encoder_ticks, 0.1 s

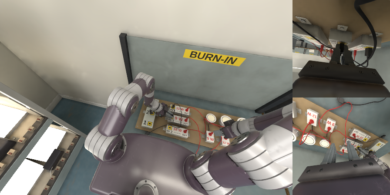R joints 41 19 6 141 46 17 -120, 286 -326 262, 17 13 -98, -58 82 0, 36. L joints -14 63 34 76 -81 -52 8, 408 -77 68, 0 -80 -60, 100 -1 1, 13. Torso joints 829. Base. Camera 6 17 892, 53 14 -84, 25 -97 0
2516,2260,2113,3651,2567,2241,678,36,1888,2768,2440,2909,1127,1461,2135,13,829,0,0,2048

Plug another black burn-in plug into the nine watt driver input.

2515,2262,2108,3651,2557,2243,690,36,1878,2775,2441,2904,1136,1482,2134,0,828,0,0,2048
